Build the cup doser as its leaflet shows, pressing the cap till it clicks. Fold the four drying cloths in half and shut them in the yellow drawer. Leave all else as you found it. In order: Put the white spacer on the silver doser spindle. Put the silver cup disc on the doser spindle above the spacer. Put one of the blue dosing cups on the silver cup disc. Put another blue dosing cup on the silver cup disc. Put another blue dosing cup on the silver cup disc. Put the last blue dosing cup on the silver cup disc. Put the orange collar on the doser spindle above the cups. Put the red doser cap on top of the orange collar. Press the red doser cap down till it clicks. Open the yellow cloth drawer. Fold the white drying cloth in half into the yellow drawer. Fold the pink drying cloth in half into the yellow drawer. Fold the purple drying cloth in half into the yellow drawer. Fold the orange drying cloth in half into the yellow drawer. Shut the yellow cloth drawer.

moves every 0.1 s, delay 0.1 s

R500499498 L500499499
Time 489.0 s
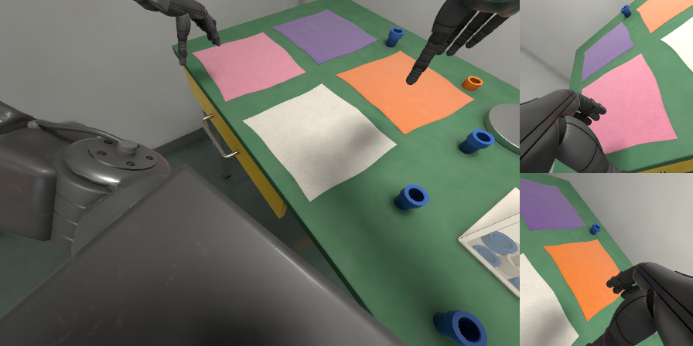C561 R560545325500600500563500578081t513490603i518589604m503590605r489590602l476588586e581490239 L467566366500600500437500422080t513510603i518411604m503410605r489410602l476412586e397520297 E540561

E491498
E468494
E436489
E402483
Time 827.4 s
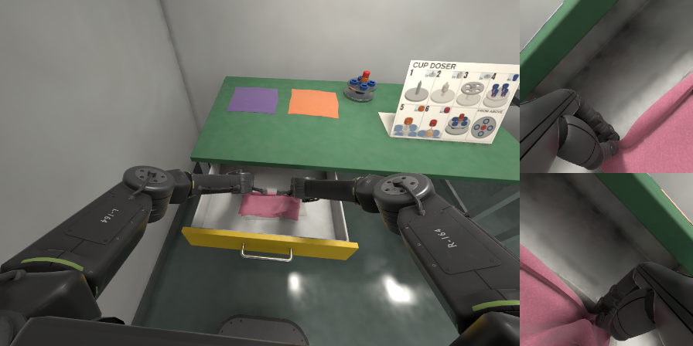C550 R535677372500600500508500600000t510534603i519541605m503546605r490538602l477540592e569584303 L489677375499600500492500400000t511467603i517458605m504456604r489462602l477461592e442588310 E505550

R500499498t505519492r499500500 Li498515493l500499500
Rt504508498i499497499m500503500r498510502l496508502 Lt503491496i500506497m500497500r499493501l497493501
R500500497t502484502i501520502m500515501r498527502l496524503 Lt502508501i500488501m499485502r499482502l497483502
R500500497t502468501i501531501m500531500r500537500l500533499 Lt501521501i500477500m500481501r499476501l500474500
Rt502466501i500533500r500528498l503529496 Lt501524502i499479500m500485501r500481500
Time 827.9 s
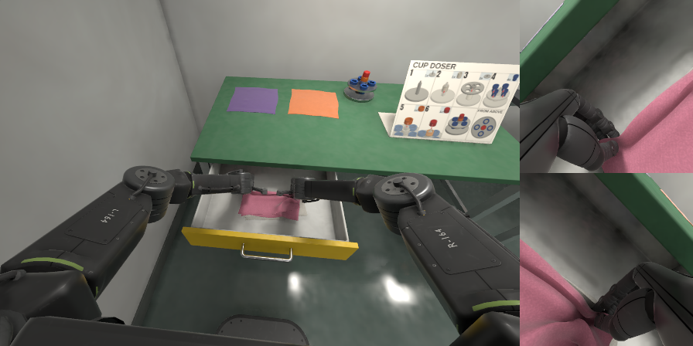C550 R535677371500600500508500600012t512528605i519550608m503555606r488556605l472556595e569584303 L489677375499600500492500400007t513469603i519453606m503446605r488450604l474449594e442588310 E505550

R500499497t501479499i498520497m500517499r502515498 Lt500516501i499484499m500490500r502491498
R500499497i498510498r501506498l502507498 Lt500506500r502493499l502494499
R500499497l501503499 Li500497500r501495499
R500500497 L500497498e502497502
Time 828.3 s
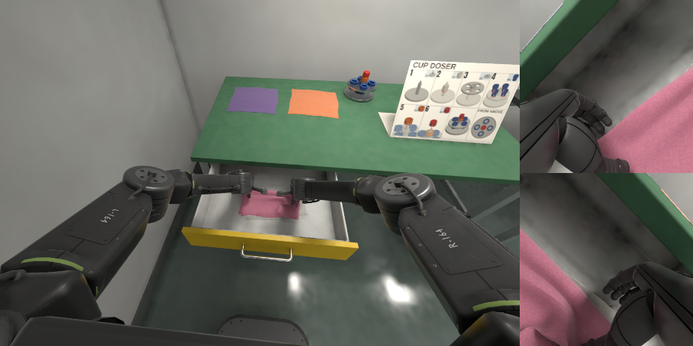C550 R535677371500600500508500600064t513501604i518578606m503578606r489578602l476579590e570584303 L489677375499600500492500400043t513489604i518432605m503433606r490434602l477431592e442588310 E505550

R500500497 L500496498e501496502
R500500497 L500495497e500495502
R500499497 L499494497
R499499497 L499494497
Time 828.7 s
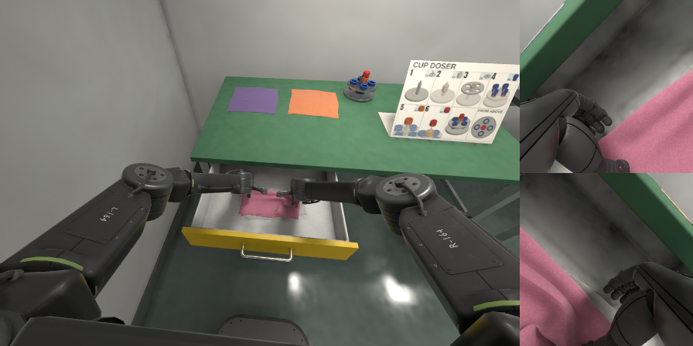C550 R535677370500600500508500600065t513500604i518578606m503578606r489579602l476580590e570584302 L489676375500600500492500400044t513489604i518432605m503433606r490432602l477430592e442587311 E505550

R499499497 L499494497
R500500497 L500494497
R500500497 L500494498
R500500497 L500494497
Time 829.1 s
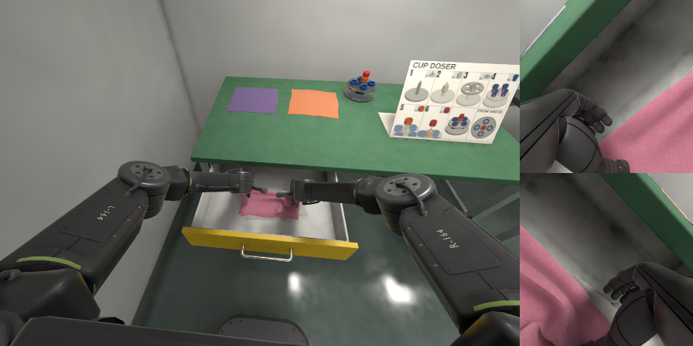C550 R534677370500600500508500600065t513500604i518578606m503578606r489579602l476580590e570584302 L489674374499600500492500400044t513489604i518432605m503433606r490432602l477430592e440586311 E505550

R500499497 L499494497
R500499497 L499494497
R500499497 L500494497
L500495498
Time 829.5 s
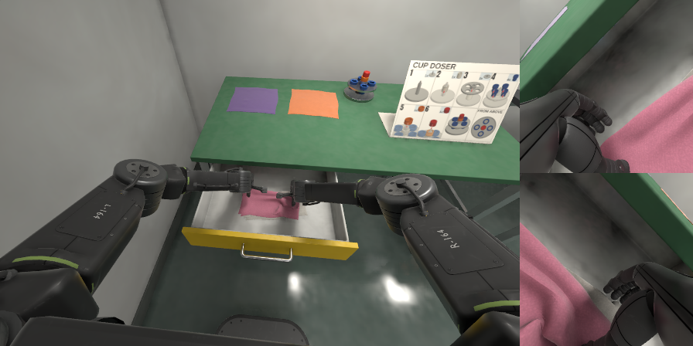C550 R534677369500600500508500600065t513500604i518578606m503578606r489579602l476580590e571584302 L489672374499600500492500400044t513489604i518432605m503433606r490432602l477430592e439585311 E505550

hold
hold
hold
R499496498 L499497499
R498492497 L497494499
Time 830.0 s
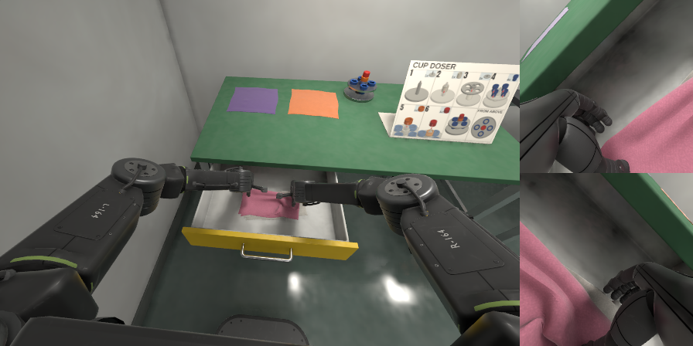C550 R534677369500600500508500600065t513500604i518578606m503578606r489579602l476580590e571584302 L489671373499600500492500400044t513489604i518432605m503433606r490432602l477430592e438584312 E505550

R496487497 L496491498
R495483496 L495489498
R494481496 L495488498500500499500
R494481495 L494487499
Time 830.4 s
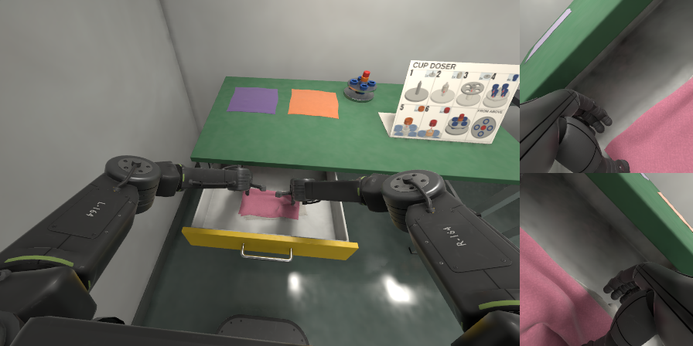C550 R533673368500600500508500600065t513500604i518578606m503578606r489579602l476580590e572582303 L488669373499600500492500400044t513489604i518432605m503433606r490432602l477430592e436583312 E505550

R495483496 L495488499
R496486496 L496490499
hold
R498495498
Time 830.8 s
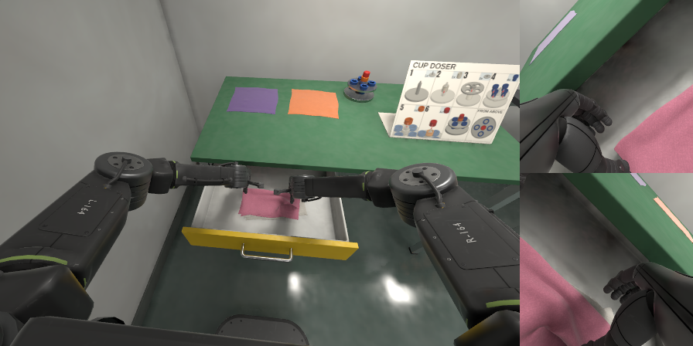C550 R532669367500600500508500600065t513500604i518578606m503578606r489579602l476580590e575578304 L487666373500600500492500400044t513489604i518432605m503433606r490432602l477430592e433580312 E505550

L500498498
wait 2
L500499499
R499500498t500506500i500497499m500495499r500494500l501496502
R498503496
